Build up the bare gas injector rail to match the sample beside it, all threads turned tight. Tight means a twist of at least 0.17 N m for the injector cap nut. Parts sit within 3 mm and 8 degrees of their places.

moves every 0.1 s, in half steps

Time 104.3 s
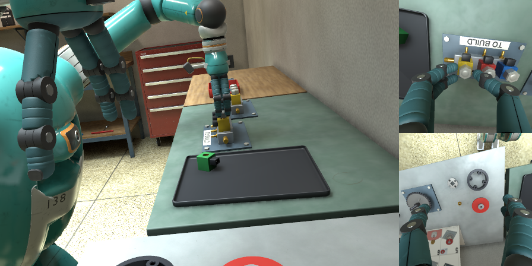C518 R472524330500600500518500598126t500425646i512574647m488574647e401476307 L508560476500600500499500600024t500521645i512480647m488479647e465491537

L500508502500502500500t500495500i500505500m500504500
L500504502500504500500t500495500i500505500m500506500
L500500500500510500500t500495498i500504498m500504498
L500500500500520500500t500488495i500510496m500510496
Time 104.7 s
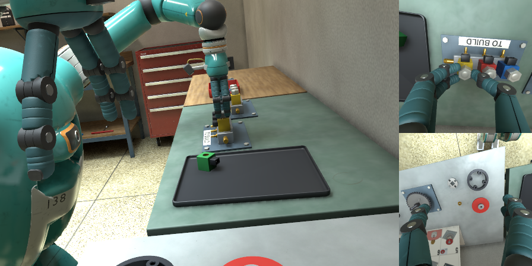C518 R472524330500600500518500598126t500425646i512574647m488574647e401476307 L507561476500600500504500600017t500517645i512484646m488483647e465491537

L500500500500538500500t500481491i500515494m500515494
L500500500500560500500i500513495
L500498500500584500500t500481491m500515494e500498498
L500498498500602500500
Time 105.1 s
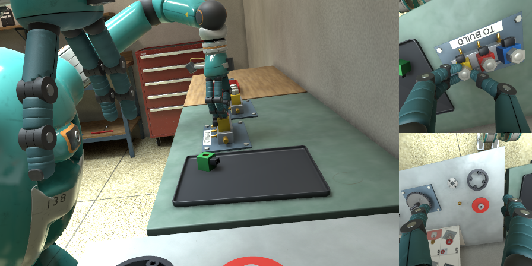C518 R472524330500600500518500598126t500425646i512574647m488574647e401476307 L508561476500600500552500586014t500516645i512486645m488484646e466492537

L500498498500610500500
L500498498500612500500i500512495m500516494
L500498498500612500500t500478489i500514494m500517493e502502500
L498498500500612500500
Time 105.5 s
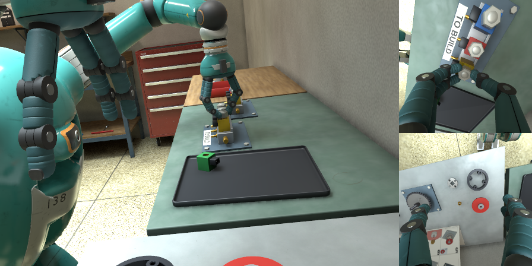C518 R472524330500600500518500598126t500425646i512574647m488574647e401476307 L508561476500600500598500521014t500516645i512486645m488484646e466493538

L498498500500614500500
L498498500502614500500
L498498500502612500500e500502502
L498498500500612500500
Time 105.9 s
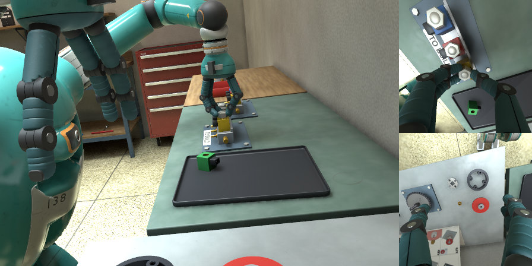C518 R472524330500600500518500598126t500425646i512574647m488574647e401476307 L508561475500600500581500442014t500516645i512486645m488484646e467494538

L498498500500614500500
L498498502500612500500e500504502
L498498502500612500500
L498498502500612500500
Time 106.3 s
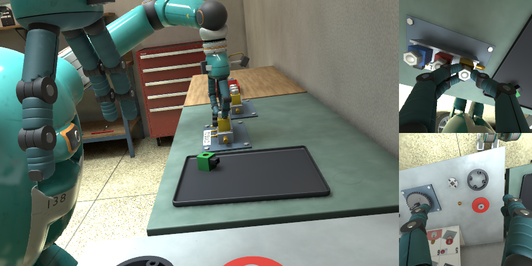C518 R472524330500600500518500598126t500425646i512574647m488574647e401476307 L508561475500600500512500401014t500516645i512486645m488484646e467495538

L498498502500614500500e498502504
L498498502500612500500
L498498504500612500500
L498498504500614500500
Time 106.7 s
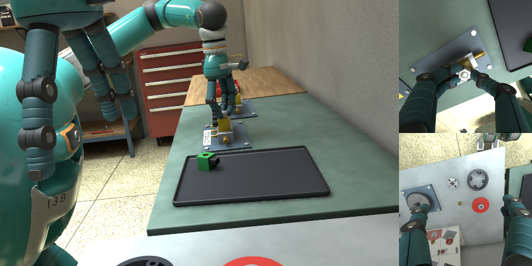C518 R472524330500600500518500598126t500425646i512574647m488574647e401476307 L507561475500600500435500424014t500516645i512486645m488484646e467496538

L500498504500614500500e498500502
L500498504500612500500
L500498504500612498500
L500498504500612498500
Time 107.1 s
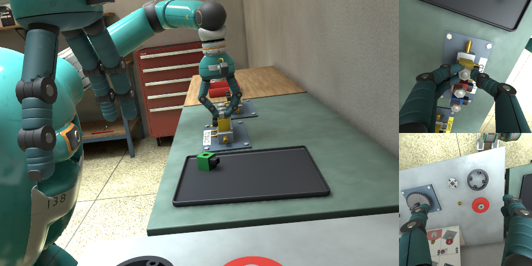C518 R472524330500600500518500598126t500425646i512574647m488574647e401476307 L507561475500600500400500497014t500516645i512486645m488484646e467497539

L500498502500612500500e500500500
L502498502502604500500
L502498502502566500500
L502498502500526500500
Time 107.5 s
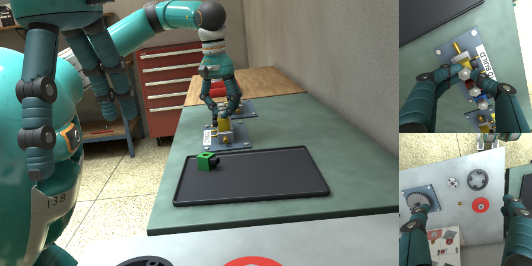C518 R472524330500600500518500598126t500425646i512574647m488574647e401476307 L507561476500600500416500554013t500516644i512486645m488484646e467498539

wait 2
Lt500483492i500510496m500513495
L502496502t500494498i500504499m500505499
L502492502500492500500t500501500i500499500m500499500
L502488500500480500500t500502500i500498500m500498500
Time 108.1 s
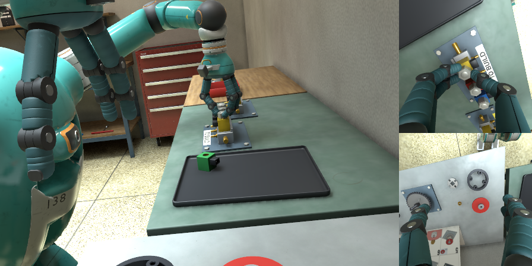C518 R472524330500600500518500598126t500425646i512574647m488574647e401476307 L507561476500600500416500554016t500517645i512485646m488483647e467498539

L500486500500442500500t500503499i500497499m500497499
L500490500500404500500t500503499i500498499
L500496500500384500500i500497500e498492498
L500500500500380500500t500502501i500497501m500498501
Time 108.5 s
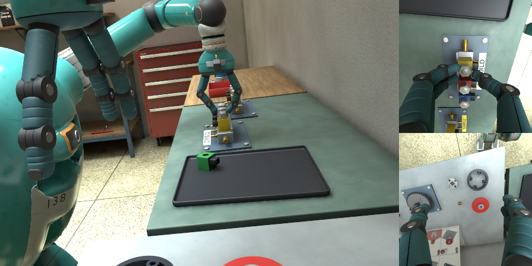C518 R472524330500600500518500598126t500425646i512574647m488574647e401476307 L507559476500600500400500496022t500520644i512482645m488480646e467497539

L500500498500382500500t500502501i500497501
L500500498500382500500t500502501e498490496
L500500500500382500500m500499500
L500500500500382500500i500499500
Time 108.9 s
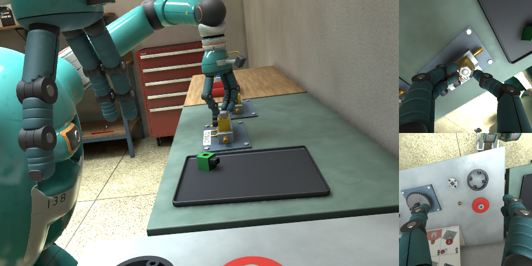C518 R472524330500600500518500598126t500425646i512574647m488574647e401476307 L507559476500600500438500421026t500522645i512479646m488479647e467495538

L500500500500380500500
L502500500500380500500e498492498
L502500500500380500500
L500498500500382500500
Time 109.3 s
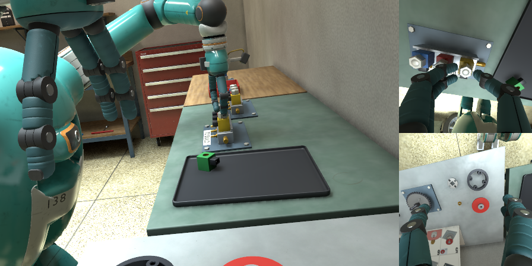C518 R472524330500600500518500598126t500425646i512574647m488574647e401476307 L508559476500600500521500402027t500523645i512479646m488478647e467494538

L500500500500382500500
L500500500500382500500e498490496
L502500500500382500500
L502500500500380500500
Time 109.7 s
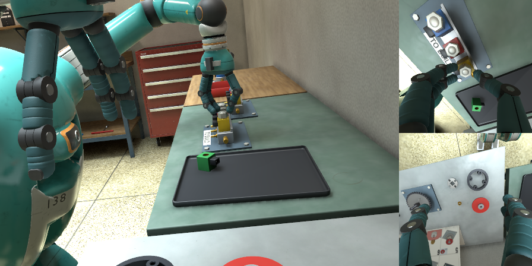C518 R472524330500600500518500598126t500425646i512574647m488574647e401476307 L508558476500600500588500453027t500523645i512479646m488478647e466493538

L500502502500380500500
L500500502500380500500e496490498
L500498502500382500500
L500498500500382500500
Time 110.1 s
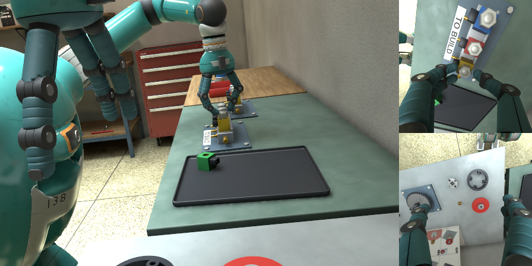C518 R472524330500600500518500598126t500425646i512574647m488574647e401476307 L508558476500600500592500538027t500523645i512479646m488478647e466492537

L500500500500382500500
L500502500500380500500e496490498
L498504500500382500500
L498506500500390500500
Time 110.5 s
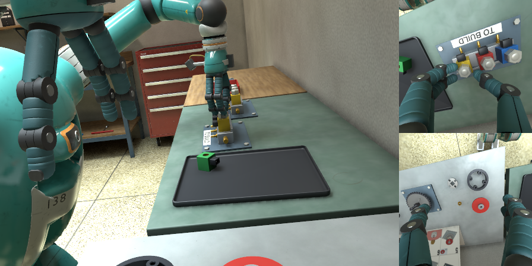C518 R472524330500600500518500598126t500425646i512574647m488574647e401476307 L508559476500600500530500595027t500523645i512479646m488478647e465491537

L500506500500430500500
L500504500500472500500
hold
hold
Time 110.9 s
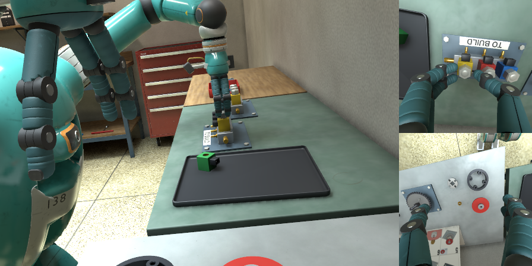C518 R472524330500600500518500598126t500425646i512574647m488574647e401476307 L508560476500600500499500600027t500523645i512479646m488478647e465491537

L500504500t500496500i500503500m500504500
L500508500500502500500i500504500m500505500
L500506500500504500500t500495500m500505500
L500502500500504500500t500496500i500504500m500505500
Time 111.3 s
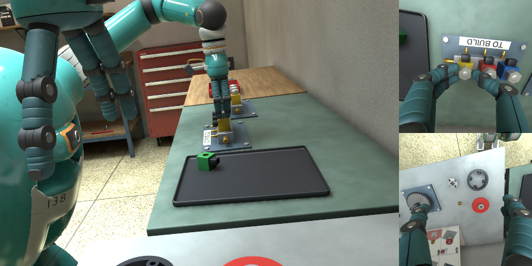C518 R472524330500600500518500598126t500425646i512574647m488574647e401476307 L508561476500600500500500600020t500519645i512482646m488482647e466491537

L500500500500510500500t500501500i500504500m500501500
L500500500500518500500t500496499i500502500m500503499
L500500500500538500500t500486494i500508497m500510496
L502500500500560500500t500477489i500514494m500517493e500498500
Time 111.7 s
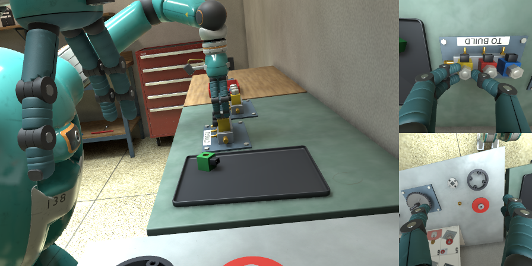C518 R472524330500600500518500598126t500425646i512574647m488574647e401476307 L508561476500600500516500599016t500517645i512485646m488483646e466492537

L502500500500584500500t500476488i500516493m500519492
L500500498500602500500t500482492i500511496m500516494
L500498498500610500500t500484494i500509497m500515495
L500498498500612500500t500483492i500510496m500516494e500502500
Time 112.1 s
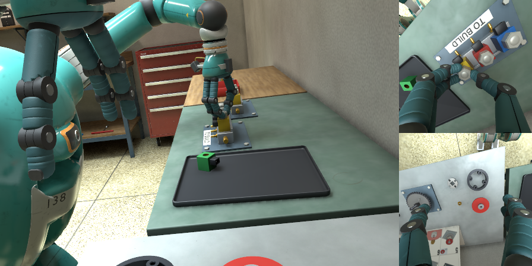C518 R472524330500600500518500598126t500425646i512574647m488574647e401476307 L508561476500600500575500566014t500516645i512486645m488484646e466493538

L500500498500612500500t500480491i500512495m500517493
L498500498500614500500t500484493i500509497m500514495
L498500500500614500500t500483492i500509496m500515494
L498500500500614500500t500481491i500511495m500517493e500500500
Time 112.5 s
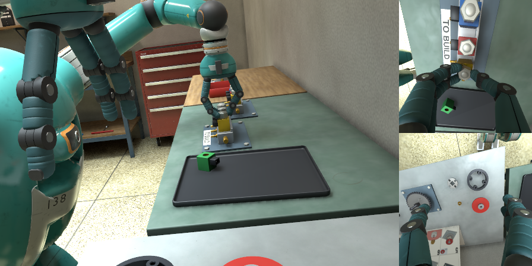C518 R472524330500600500518500598126t500425646i512574647m488574647e401476307 L508561476500600500599500488014t500516645i512486645m488484646e466494538

L498500500500612500500t500479490i500513495m500518493
L498500500500612500500t500477489i500513495m500519492
L498500500500612500500
L498500500500612500500e500502502
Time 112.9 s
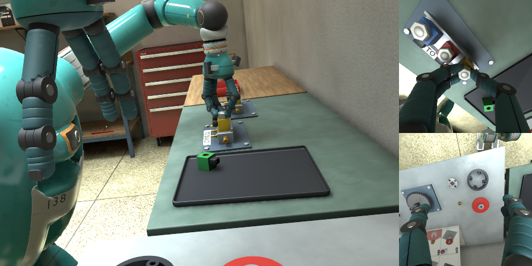C518 R472524330500600500518500598126t500425646i512574647m488574647e401476307 L508561475500600500559500419014t500516645i512486645m488484646e467495538

L498500502500612498500t500478489
L498498502500612498500
L498498502502614500500
L498500504502614500500e500502502
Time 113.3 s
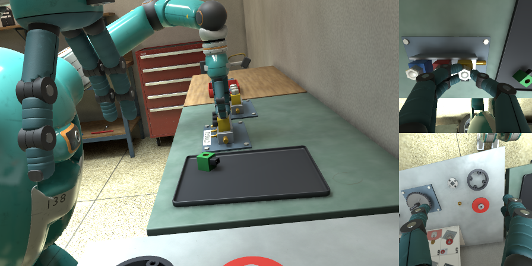C518 R472524330500600500518500598126t500425646i512574647m488574647e401476307 L508561475500600500480500402014t500516645i512486645m488484646e467496538

L498500504500612500500
L500500504500612500500
L500500504500612500500
L500500504500612500500e498502502
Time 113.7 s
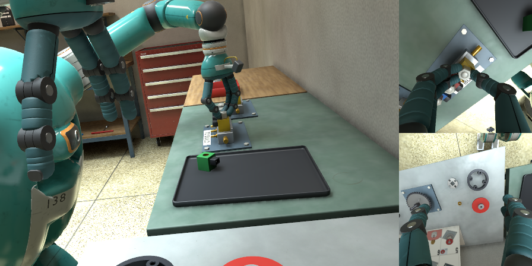C518 R472524330500600500518500598126t500425646i512574647m488574647e401476307 L507561475500600500415500448014t500516645i512486645m488484646e467497539

L500500504500612500500t500479490i500512495
L502498504500612500500
L502500504500612500500
L502500504502606500500e500498500
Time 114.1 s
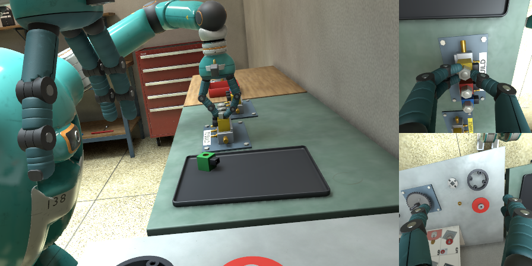C518 R472524330500600500518500598126t500425646i512574647m488574647e401476307 L507561476500600500404500527014t500516645i512486645m488484646e467498539

L502498502502568500500
hold
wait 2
L502498502t500489496i500506498m500510497
L502496502t500499500i500501500m500501500
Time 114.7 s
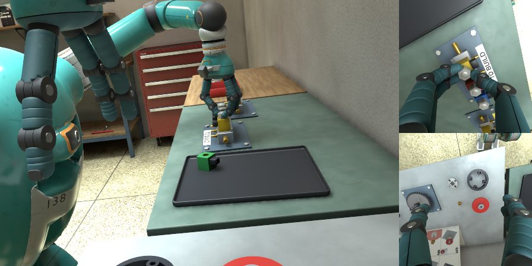C518 R472524330500600500518500598126t500425646i512574647m488574647e401476307 L507561476500600500416499555014t500516645i512486645m488484646e467498539

L502492502500494500500t500501500i500499500m500499500
L502488502500480500500t500502500i500497500m500498500
L502488502500442498500t500503499i500497499m500497499
L500492500500402498500i500497499
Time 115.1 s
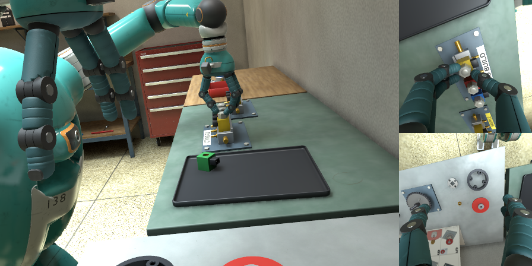C518 R472524330500600500518500598126t500425646i512574647m488574647e401476307 L507559476500600500407500537020t500519645i512483646m488481647e467497539

L500496498500382500500
L500500498498380500500t500502500i500497500m500498500e498490496
L500500498500380500500i500497501
L500500500500380500500t500502501
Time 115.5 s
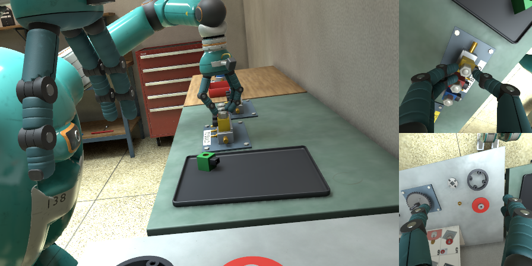C518 R472524330500600500518500598126t500425646i512574647m488574647e401476307 L507559476500600500412500453025t500521645i512480645m488479646e467496539

L500500500500378500500
L500500500500378500500e496492500
L500500500500380500500
L500500498500380500500
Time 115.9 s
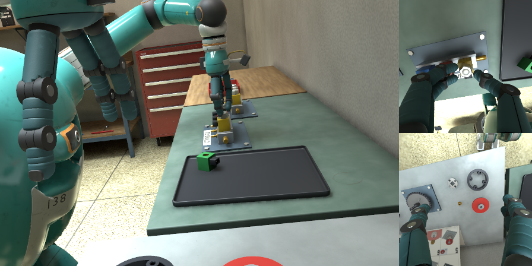C518 R472524330500600500518500598126t500425646i512574647m488574647e401476307 L507559476500600500481500402027t500523646i512479646m488479646e467495538

L502500498500378500500e498490498
L502500500500380500500
L500500500500378498500
L500500502500378500500
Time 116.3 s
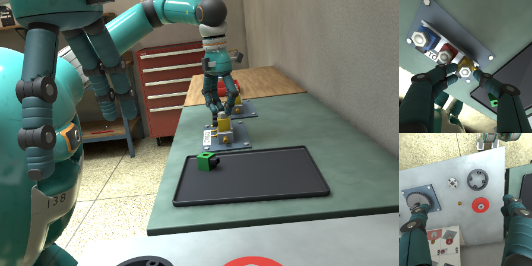C518 R472524330500600500518500598126t500425646i512574647m488574647e401476307 L508559475500600500564500423027t500523646i512479646m488479646e466494538

L500500502500378500500e496490498
L500500500500380500500
L500500500500380500500
L500500500500378500500
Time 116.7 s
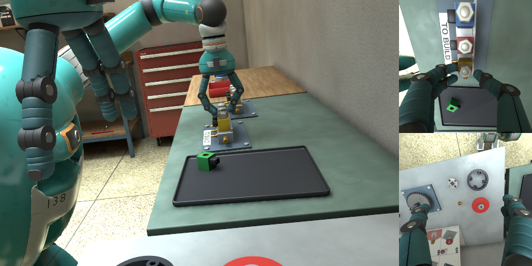C518 R472524330500600500518500598126t500425646i512574647m488574647e401476307 L508559476500600500600500502027t500523646i512479646m488479646e466492537

L500500502500378500500e496492498
L500500500500380500500
L500500500500380500500
L500500500500378500500e498492498
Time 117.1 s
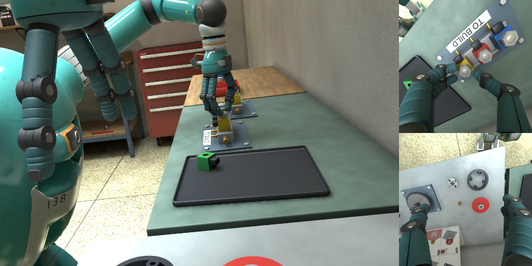C518 R472524330500600500518500598126t500425646i512574647m488574647e401476307 L508559476500600500562500579027t500523646i512479646m488479646e466491537

L500504500500380500500
L498508500500388500500
L498508500500428500500
L500502500500472500500
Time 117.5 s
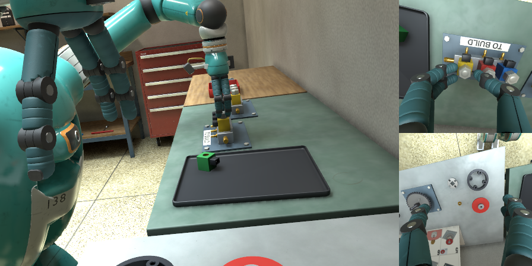C518 R472524330500600500518500598126t500425646i512574647m488574647e401476307 L507560476500600500492500600027t500523646i512479646m488479646e465491537

hold
hold
L500504500t500496500i500503501m500503501
L500508500t500495500i500504501m500504501
